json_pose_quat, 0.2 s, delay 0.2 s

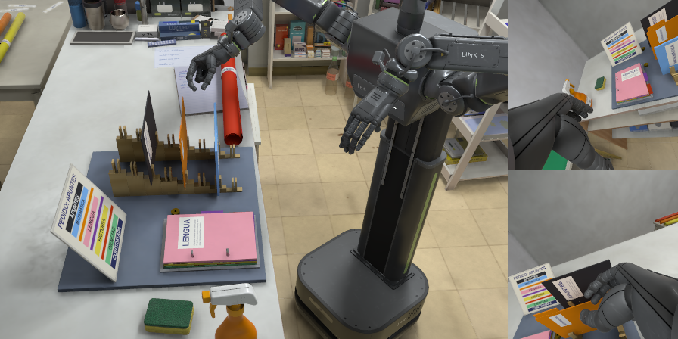R 587 -205 267, 63 55 -55, 54 -82 -20, 15, tips 12 25 104, 20 53 106, 5 53 105, -9 34 56, -18 32 50. L 443 221 306, 0 0 -100, -100 0 0, 81, tips 13 10 103, 18 -89 104, 3 -90 105, -11 -90 102, -24 -88 86. Base. Camera 1166 801 990, -45 -60 -66, -80 59 1
{"right": {"position": [0.587, -0.205, 0.267], "rotation": [0.218, -0.857, -0.209, -0.419], "gripper": 0.015, "thumb": [0.012, 0.025, 0.104], "index": [0.020, 0.053, 0.106], "middle": [0.005, 0.053, 0.105], "ring": [-0.009, 0.034, 0.056], "little": [-0.018, 0.032, 0.050]}, "left": {"position": [0.443, 0.221, 0.306], "rotation": [0.001, 0.707, -0.707, 0.000], "gripper": 0.081, "thumb": [0.013, 0.010, 0.103], "index": [0.018, -0.089, 0.104], "middle": [0.003, -0.090, 0.105], "ring": [-0.011, -0.090, 0.102], "little": [-0.024, -0.088, 0.086]}, "base": [0.000, 0.000, 0.000]}

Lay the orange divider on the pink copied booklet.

{"right": {"position": [0.594, -0.260, 0.246], "rotation": [0.154, -0.828, -0.373, -0.389], "gripper": 0.016, "ring": [-0.009, 0.034, 0.055], "little": [-0.017, 0.032, 0.050]}}
